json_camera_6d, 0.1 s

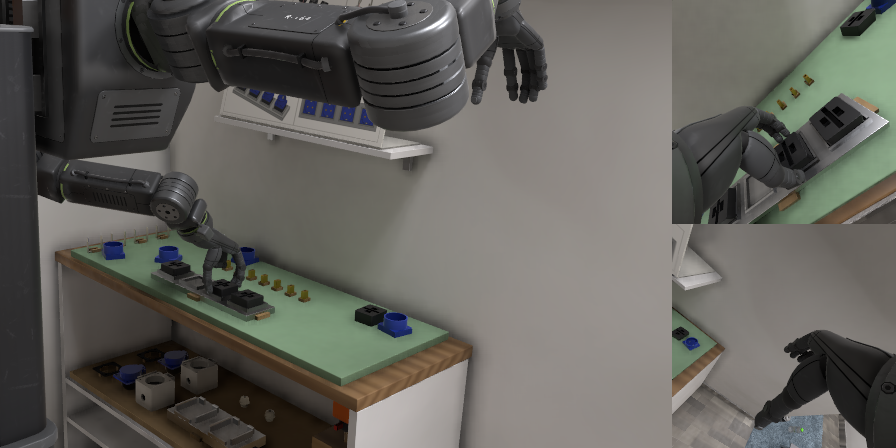R 208 -166 1020, -6 96 26, 68 -15 72, 81, tips 13 -10 103, 18 89 104, 3 90 105, -11 90 102, -24 88 86. L -209 111 1467, -5 96 27, -69 16 -71, 48, tips 13 -9 105, 20 -70 106, 6 -70 105, -8 -34 53, -18 -33 48. Base. Camera 550, 6 -96 -26
{"right": {"position": [0.208, -0.166, 1.020], "rotation": [-0.734, -0.220, 0.643, 0.677, -0.152, 0.720], "gripper": 0.081, "thumb": [0.013, -0.010, 0.103], "index": [0.018, 0.089, 0.104], "middle": [0.003, 0.090, 0.105], "ring": [-0.011, 0.090, 0.102], "little": [-0.024, 0.088, 0.086]}, "left": {"position": [-0.209, 0.111, 1.467], "rotation": [0.724, 0.216, -0.655, -0.689, 0.162, -0.707], "gripper": 0.048, "thumb": [0.013, -0.009, 0.105], "index": [0.020, -0.070, 0.106], "middle": [0.006, -0.070, 0.105], "ring": [-0.008, -0.034, 0.053], "little": [-0.018, -0.033, 0.048]}, "base": [0.000, 0.000, 0.000]}

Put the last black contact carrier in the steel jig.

{"right": {"position": [0.208, -0.166, 1.020], "rotation": [-0.734, -0.221, 0.643, 0.677, -0.152, 0.720], "gripper": 0.081, "thumb": [0.013, -0.010, 0.103], "index": [0.018, 0.089, 0.104], "middle": [0.003, 0.090, 0.105], "ring": [-0.011, 0.090, 0.102], "little": [-0.024, 0.088, 0.086]}, "left": {"position": [-0.209, 0.099, 1.464], "rotation": [0.724, 0.216, -0.655, -0.689, 0.162, -0.707], "gripper": 0.049, "thumb": [0.013, -0.009, 0.105], "index": [0.020, -0.070, 0.106], "middle": [0.006, -0.070, 0.105], "ring": [-0.008, -0.034, 0.053], "little": [-0.018, -0.033, 0.048]}, "base": [0.000, 0.000, 0.000]}
